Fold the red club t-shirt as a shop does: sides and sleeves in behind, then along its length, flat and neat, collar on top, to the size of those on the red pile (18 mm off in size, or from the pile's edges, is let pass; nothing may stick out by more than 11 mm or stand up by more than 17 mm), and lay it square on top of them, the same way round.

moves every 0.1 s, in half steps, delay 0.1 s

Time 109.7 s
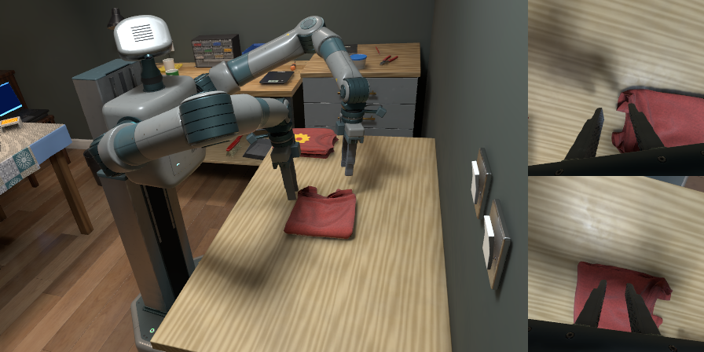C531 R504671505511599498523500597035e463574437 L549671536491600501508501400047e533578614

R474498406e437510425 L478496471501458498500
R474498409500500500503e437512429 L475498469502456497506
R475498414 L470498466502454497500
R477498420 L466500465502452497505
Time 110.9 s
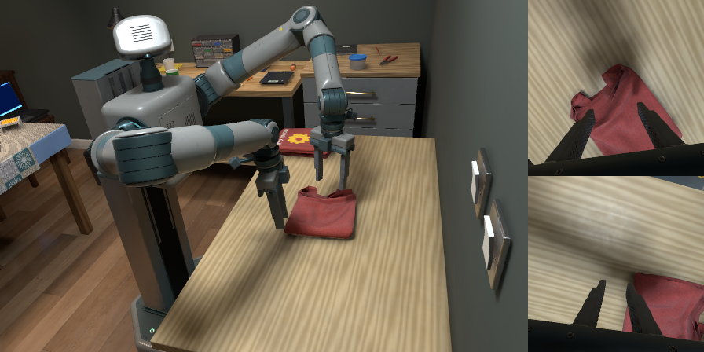C531 R495670474511599498523499597038e437578411 L533673520496600499574502433079e528567597

L468512476502458497500
L471510478499460497504
R499498502 L475512483499462497500
L480512487501464498503
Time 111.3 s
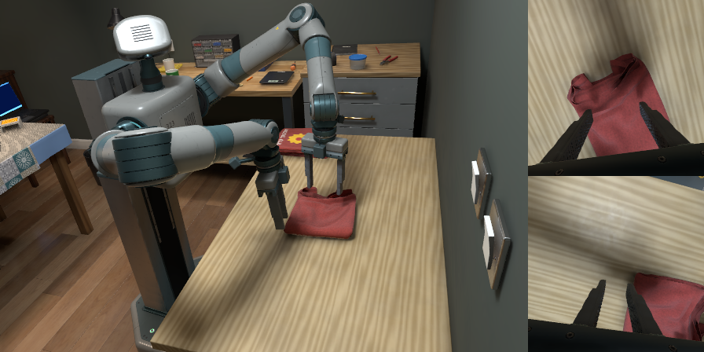C531 R494670473511599498523500597038e437578411 L528675516498600499588501452087e525564590

L485510490501466498500
L488508492501470498500
L492508497501472498500
L493508500501476498500
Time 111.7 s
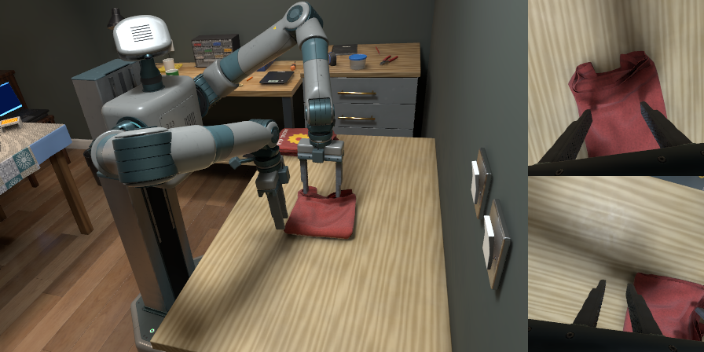C531 R494670473511599498523500597038e437578411 L526677514499600500595501469090e523562585

L496512502
L498518503500492500503
L499526504
L498532506
